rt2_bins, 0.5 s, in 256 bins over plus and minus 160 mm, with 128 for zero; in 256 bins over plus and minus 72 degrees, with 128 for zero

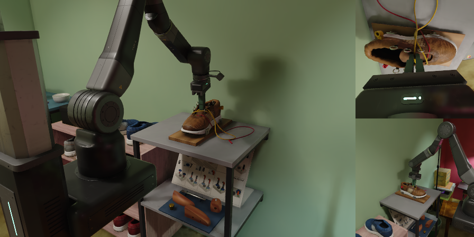R 591 -51 920, 13 3 -99, -98 -17 -13, 5. Base. Camera -422 -623 1253, 78 54 -32, 57 -82 -3

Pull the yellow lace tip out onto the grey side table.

0 132 121 164 126 140 128 255 128 128 128
